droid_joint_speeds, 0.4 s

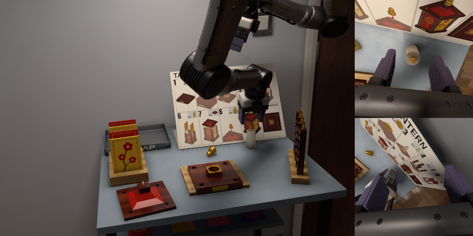R joints 11 44 -33 138 -151 102 32, 364 -240 369, 34 -3 -94, 32 -94 14, 94. L joints 28 -3 -95 78 13 -68 -126, 270 -165 118, 25 -21 -95, -65 -76 0, 58. Torso joints 620. Base. Camera -301 895 593, 61 -70 -36, -77 -64 -6

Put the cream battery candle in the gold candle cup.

[0.00, 0.00, 0.00, 0.00, 0.00, 0.00, 0.00, 0.00, -0.05, -0.05, -0.03, -0.21, -0.03, 0.16, 0.00, 0.39, 0.000, 0.000, 0.000, 0.000]
